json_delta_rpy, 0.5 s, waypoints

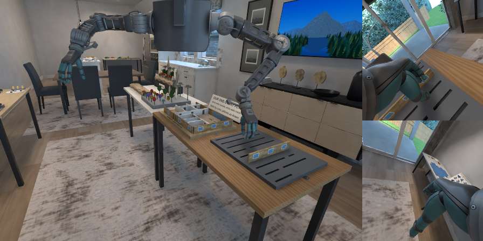R 391 -471 1207, 0 0 -100, 100 -1 0, 96, tips 15 -12 123, 21 106 124, 4 106 125, -13 107 122. L 312 397 943, 6 2 -100, -94 -35 -6, 34, tips 15 -22 124, 23 -71 125, 6 -72 126, -10 -40 66. Base. Camera 1232 195 1366, -92 -14 -37, -16 99 2

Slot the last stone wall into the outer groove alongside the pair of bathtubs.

{"right": {"position": {"x": -0.1, "y": -0.2, "z": 0.1}, "thumb": {"thumb_x": 0.0, "thumb_y": 0.1, "thumb_z": 0.0}}, "left": {"position": {"x": 7.5, "y": 127.1, "z": -16.2}, "rotation": {"roll": -0.1, "pitch": 0.0, "yaw": 15.8}, "thumb": {"thumb_x": 0.0, "thumb_y": 0.5, "thumb_z": 0.2}, "index": {"index_x": 0.9, "index_y": -0.3, "index_z": 0.0}, "middle": {"middle_x": 0.0, "middle_y": 0.1, "middle_z": 0.0}, "ring": {"ring_x": 0.0, "ring_y": 0.0, "ring_z": 0.1}}, "base": {"forward": -0.1, "left": 0.0, "turn_left": 0.0}}
